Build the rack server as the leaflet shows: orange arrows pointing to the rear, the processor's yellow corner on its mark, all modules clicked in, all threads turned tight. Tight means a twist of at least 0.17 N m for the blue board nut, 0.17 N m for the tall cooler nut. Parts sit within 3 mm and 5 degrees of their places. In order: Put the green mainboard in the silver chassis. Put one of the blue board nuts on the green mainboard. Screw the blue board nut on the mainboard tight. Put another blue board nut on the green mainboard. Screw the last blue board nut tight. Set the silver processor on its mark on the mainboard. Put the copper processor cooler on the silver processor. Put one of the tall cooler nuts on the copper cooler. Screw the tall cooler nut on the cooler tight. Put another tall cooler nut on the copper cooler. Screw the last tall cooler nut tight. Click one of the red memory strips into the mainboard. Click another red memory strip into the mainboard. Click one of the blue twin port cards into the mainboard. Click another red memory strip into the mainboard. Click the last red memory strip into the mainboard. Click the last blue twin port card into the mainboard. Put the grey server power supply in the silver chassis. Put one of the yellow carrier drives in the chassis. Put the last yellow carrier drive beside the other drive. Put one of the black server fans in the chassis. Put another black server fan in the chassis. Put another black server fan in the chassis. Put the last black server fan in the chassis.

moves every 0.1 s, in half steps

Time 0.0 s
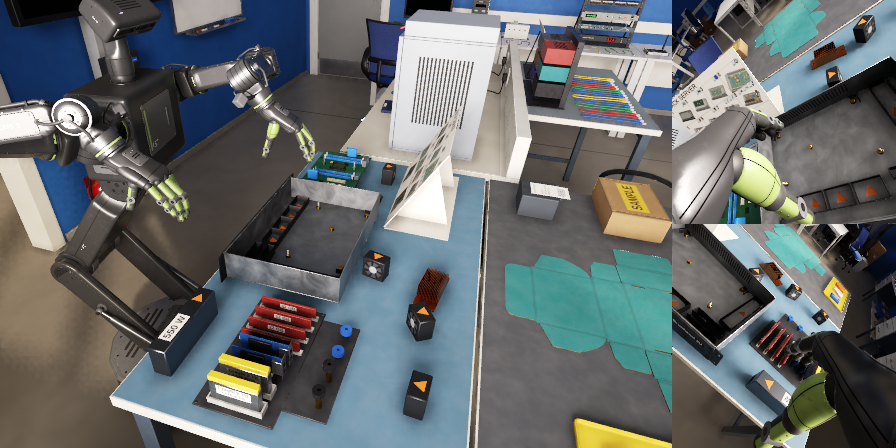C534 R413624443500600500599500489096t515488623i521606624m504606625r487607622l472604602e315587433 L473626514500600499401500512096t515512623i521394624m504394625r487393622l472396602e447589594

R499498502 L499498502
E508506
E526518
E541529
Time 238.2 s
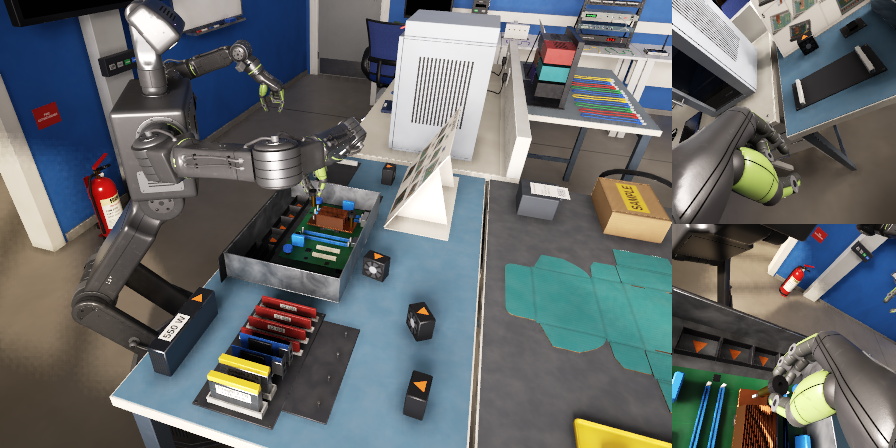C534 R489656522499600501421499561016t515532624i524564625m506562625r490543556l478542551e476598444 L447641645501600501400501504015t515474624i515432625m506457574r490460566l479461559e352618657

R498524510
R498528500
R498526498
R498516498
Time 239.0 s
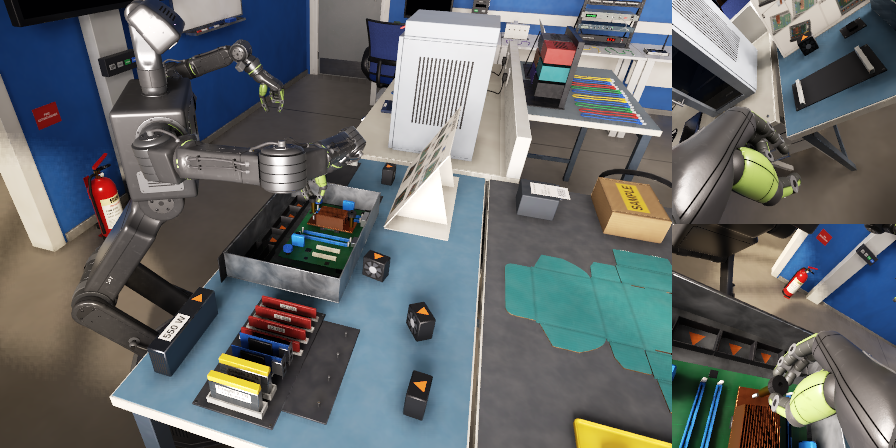C534 R489663524499600501420498559016t515532624i524564625m506562625r490543556l478542551e478602447 L447640645501600501400501504015t515474624i515432625m506457574r490460566l479461559e352618657

hold
R499500496502500500500
R499504496t500514496m500493497e500498500
R501508496503500503500
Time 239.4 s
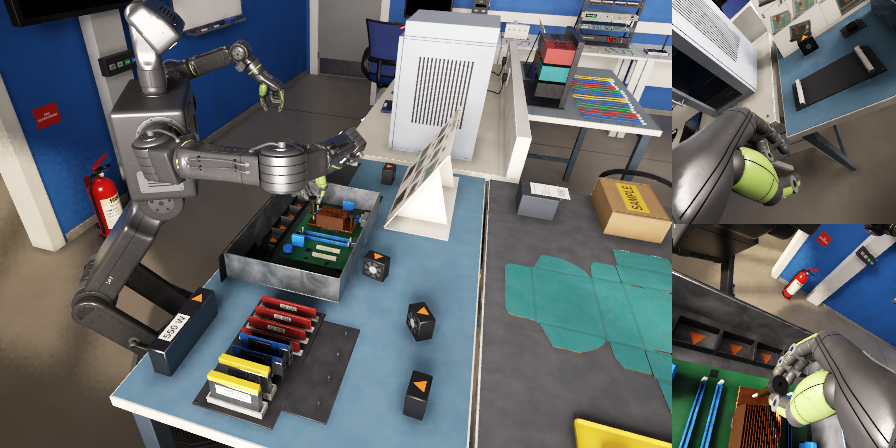C534 R489663524499600502419498559016t515532624i524564625m506562625r490543556l478542551e478602447 L447640645501600501400501504015t515474624i515432625m506457574r490460566l479461559e352618657

R501512496503500503500
R499514496
R498512498502500500500
R498512498
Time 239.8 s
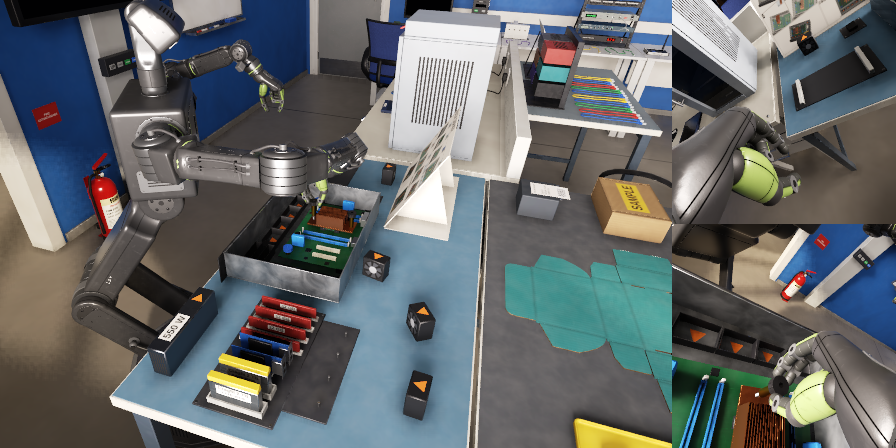C534 R489665524497600504419495559016t514531624i524563625m506561625r490543556l478542551e478604446 L447640645501600501400501505015t515474624i515432625m506457574r490460566l479461559e352618657

R499516496
R499516496
R499514496
Rt503514496
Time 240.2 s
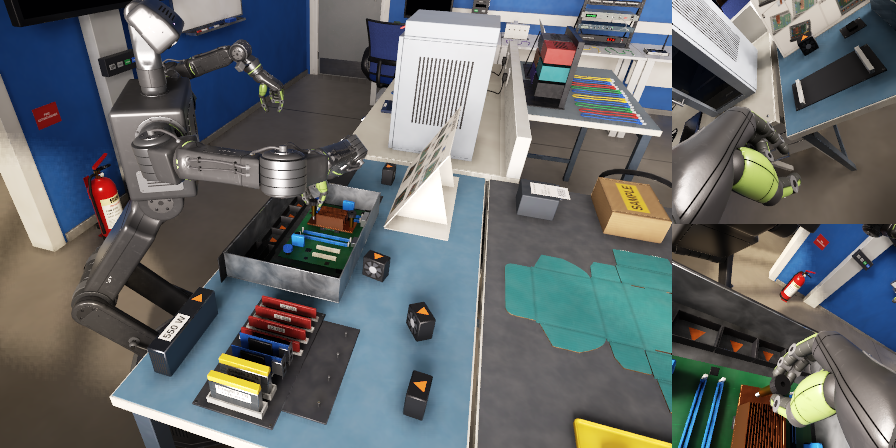C534 R489667524497600505419495559015t513532624i524563625m506561624r490543556l478542551e478605446 L447640645501600501400501504015t515474624i515432625m506457574r490460566l479461559e352618657

hold
R499510494
hold
hold
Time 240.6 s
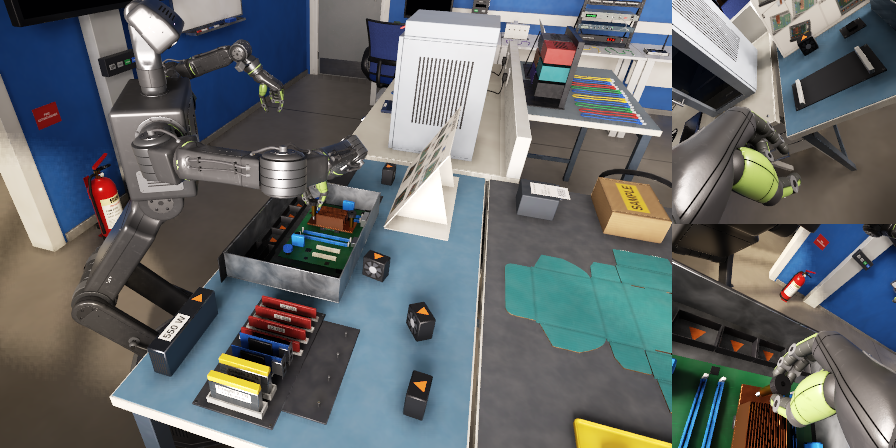C534 R489667524497600505419495559015t513532624i524563625m506561624r490543556l478542551e478605446 L447640645501600501400501504015t515474624i515432625m506457574r490460566l479461559e352618657

R499508496t504514496
R499506496
R499500496
R499496496
R498492498
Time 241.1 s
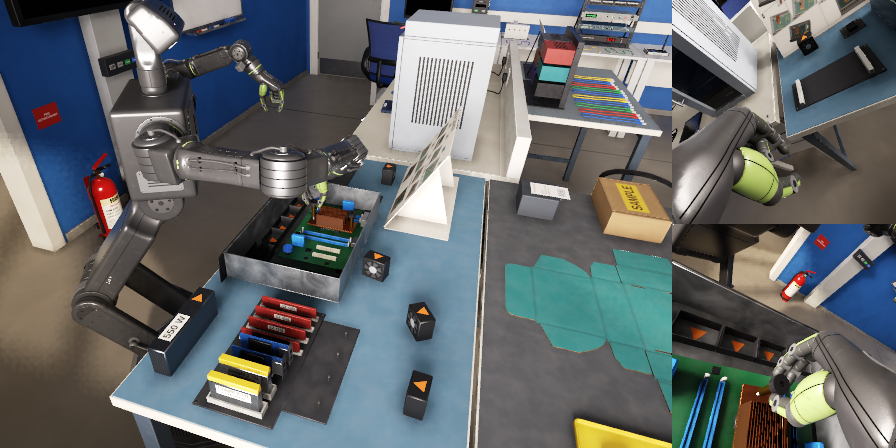C534 R489667523497600504419495559015t515531624i524563625m506560624r490543556l478542551e478605446 L447640645501600501400501505015t515474624i515432625m506457574r490460566l479461559e352618657

R498488498
R497488497
R497492497
hold
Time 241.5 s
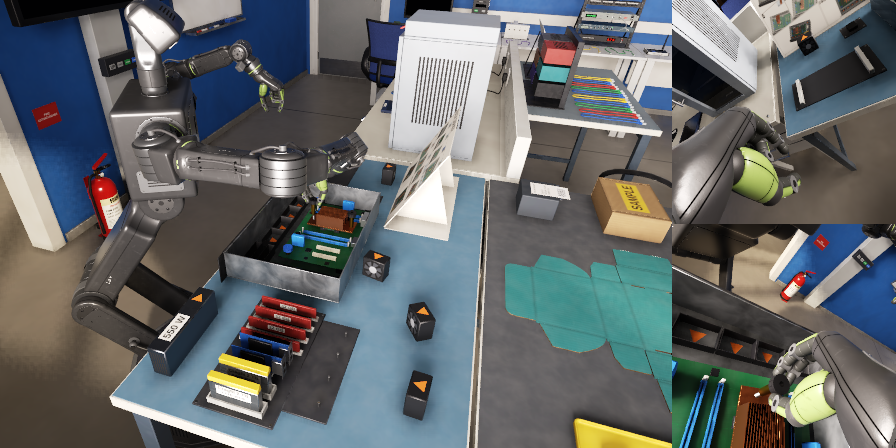C534 R489665523497600504419495559015t515531624i524563625m506560624r490543556l478542551e478604446 L447640645501600501400501504015t515474624i515432625m506457574r490460566l479461559e352618657

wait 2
R498498498
R497498495
hold
R497498495
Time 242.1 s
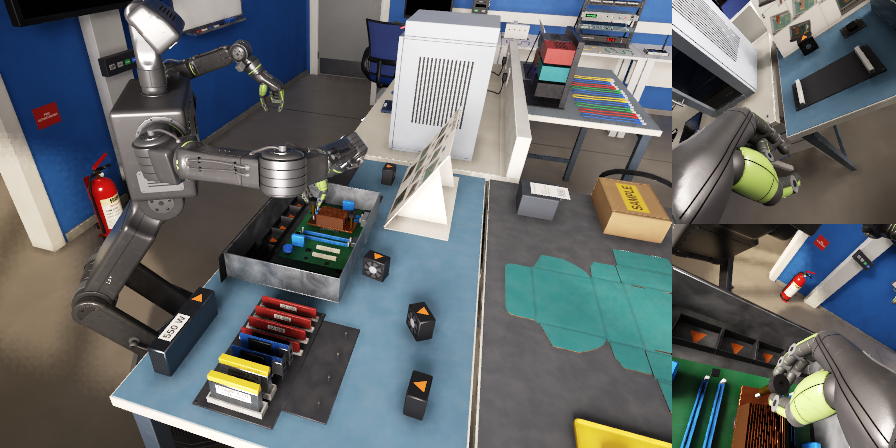C534 R489665523497600504419495559015t515531624i524563625m506560624r490543556l478542551e477604446 L447640645501600501400501504015t515474624i515432625m506457574r490460566l479461559e352618657

hold
hold
hold
Ri499491497m500496498
R500500498
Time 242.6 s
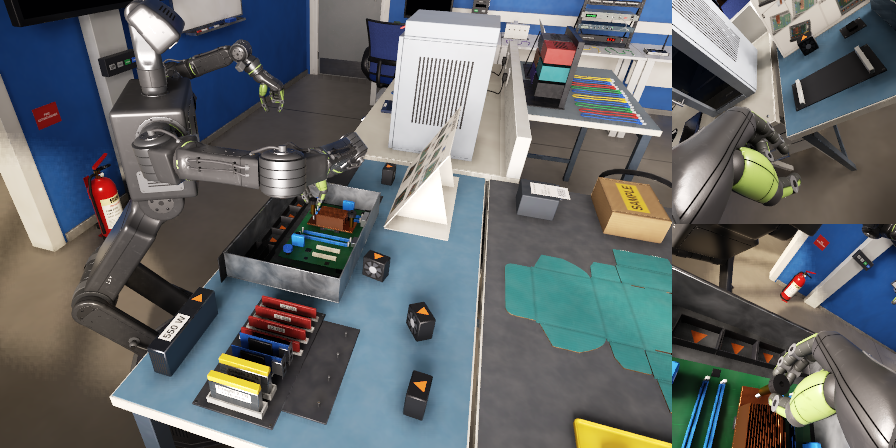C534 R489665523497600504419495559015t515531624i524563625m506560624r490543556l478542551e477604446 L447640645501600501400501504015t515474624i515432625m506457574r490460566l479461559e352618657

R500500498502502498500
R500502500
R500502500502500498500
hold
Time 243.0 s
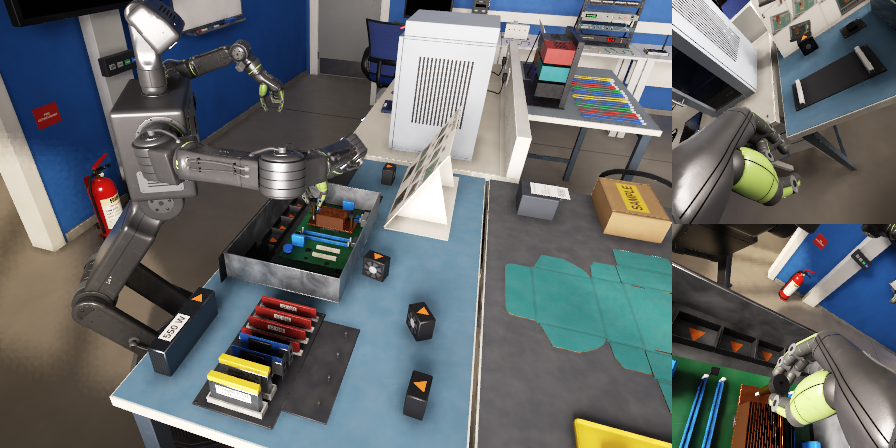C534 R489665523498600506420495559015t515531624i524563625m506560624r490543556l478542551e477605445 L447640645501600501400501504015t515474624i515432625m506457574r490460566l479461559e352618657

R498498498500500498500
R498498498
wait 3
R499498496
R497500495e498496498
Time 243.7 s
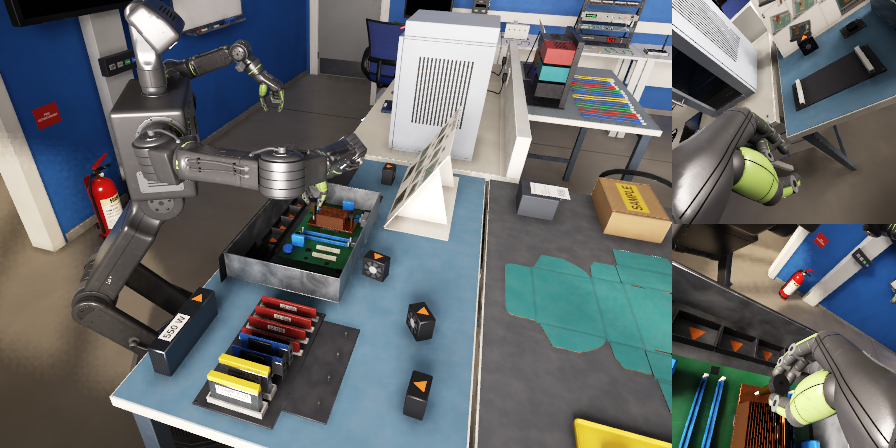C534 R489665523499600505420496559015t515531624i524563625m506560624r490543556l478542551e477605445 L447640645501600501400501504015t515474624i515432625m506457574r490460566l479461559e352618657

R497502495e498496498
R499504496e500500500
R498506498e500502500
R498506498
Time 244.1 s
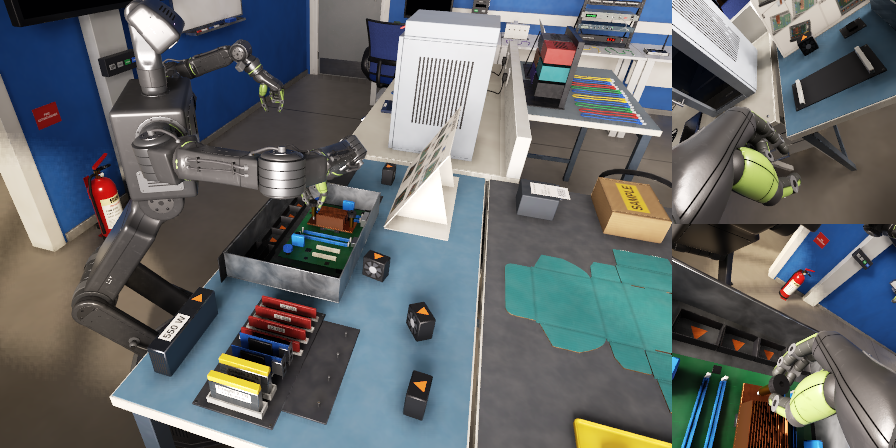C534 R489667523499600506420496559015t515531624i524563625m506560624r490543556l478542551e477604445 L447640645501600501400501505015t515474624i515432625m506457574r490460566l479461559e352618657

hold
R498500498
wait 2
R498500498
R498502498
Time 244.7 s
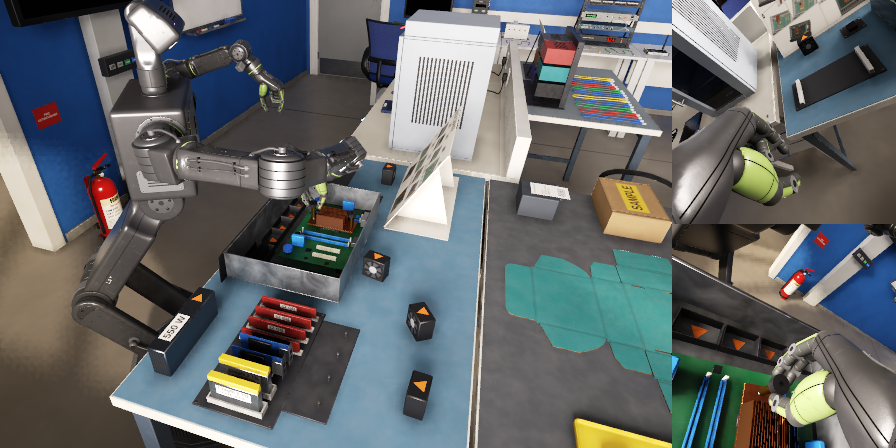C534 R489667523499600505420496559015t515531624i524563625m506560624r490543556l478542551e477605445 L447640645501600501400501504015t515474624i515432625m506457574r490460566l479461559e352618657

R498504498
R498504498500504500500
R498504498500516500500
R499502496500530500500t503515496i498491497m500496499
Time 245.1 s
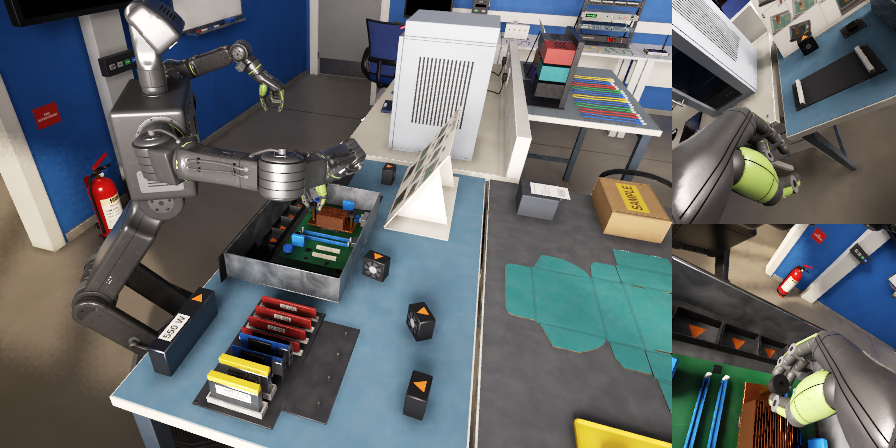C534 R489669523499600505423496564016t515532624i524563625m506561624r490543556l478542551e477605444 L447640645501600501400501504015t515474624i515432625m506457574r490460566l479461559e352618657

R497500495500548500500e478490458
R497500493500562498500
R497500495500570500500
R497500495502574500500t505513496i498490497e467470454
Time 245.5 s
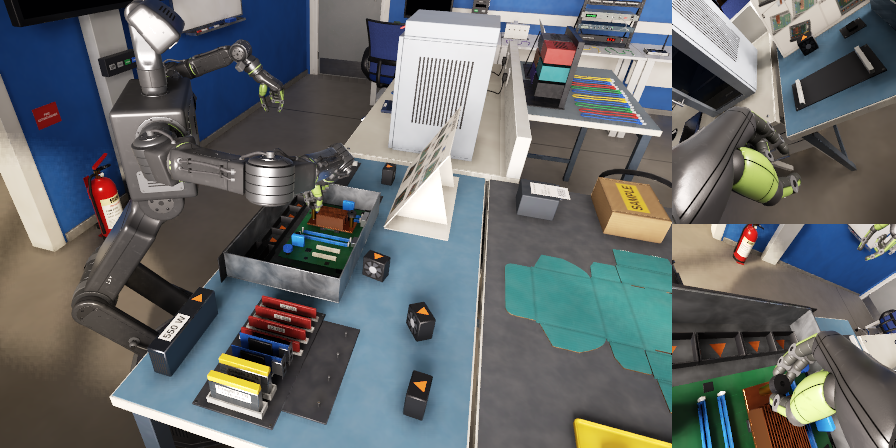C534 R489669523501600505456496590015t514532624i524564625m506561625r490543556l478542551e472603435 L447640645501600501400501504015t515474624i515432625m506457574r490460566l479461559e352618657

R495500495502572500500
R495500497500570500500
R497500497500560500500
R495500497500550500500
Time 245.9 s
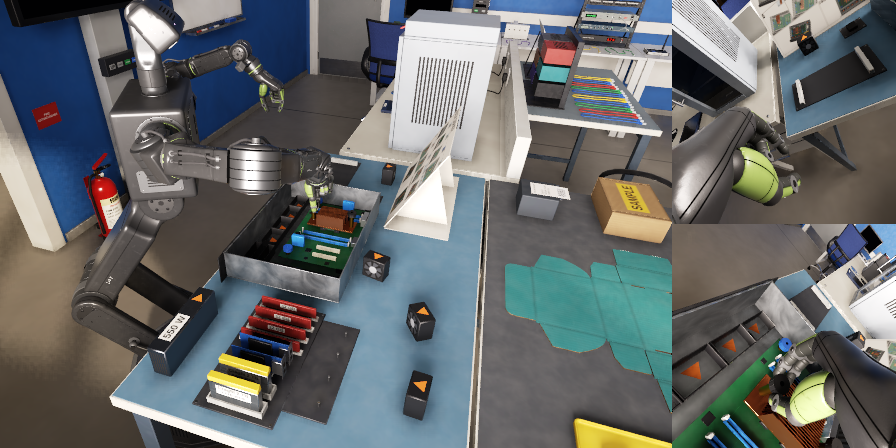C534 R489669523504600504505496600016t515532624i523564625m506561625r490543556l478542551e467593430 L447640645501600501400501504015t515474624i515432625m506457574r490460566l479461559e352618657

R495500497500544500500e494458511
R495500497500542500500e495496495
R492500498500548502500e500540482
R494500499500554500500e505556485
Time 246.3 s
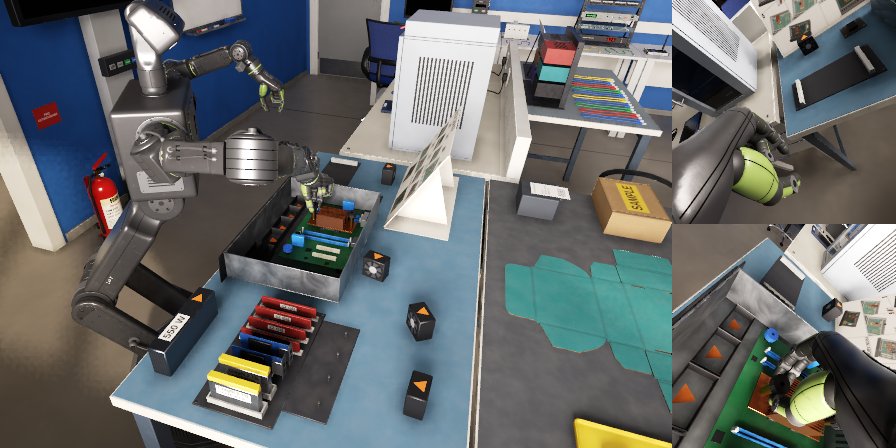C534 R489669523504600502538496592016t515532624i523564625m506561625r490543556l478542551e466592430 L447641645501600501400501505015t515474624i515432625m506457574r490460566l479461559e352618657

R497500497502546498500
R496498499502530498500
R496498499500514500500
hold
